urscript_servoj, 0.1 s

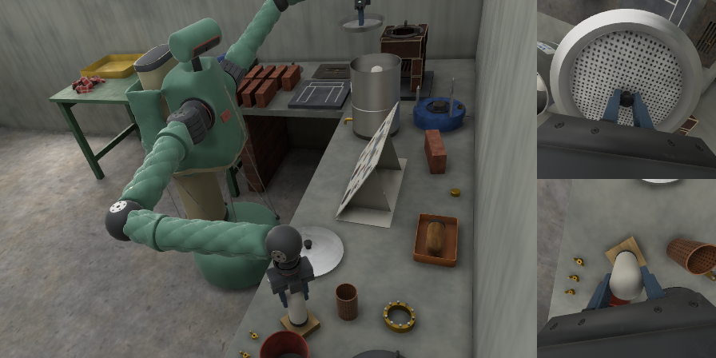R joints 96 88 -92 85 -90 94 -126, 629 -848 122, 0 0 -100, 84 54 0, 48. L joints 147 64 -128 97 114 -102 28, 686 517 414, 0 1 -100, 0 100 1, 21. Torso joints 468. Camera 884 -1464 1002, -31 75 -58, 95 27 -17
servoj([1.6741, 1.5329, -1.6052, 1.4768, -1.5744, 1.6356, -2.2005]) # right
rq_move(144) # right
servoj([2.5650, 1.1148, -2.2321, 1.6972, 1.9850, -1.7802, 0.4860]) # left
rq_move(206) # left
set_torso([0.468])

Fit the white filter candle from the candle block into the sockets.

servoj([1.7117, 1.5239, -1.5653, 1.4792, -1.5778, 1.7150, -2.2025]) # right
rq_move(168) # right
servoj([2.5649, 1.1173, -2.2327, 1.6989, 1.9837, -1.7793, 0.4858]) # left
rq_move(255) # left
set_torso([0.469])
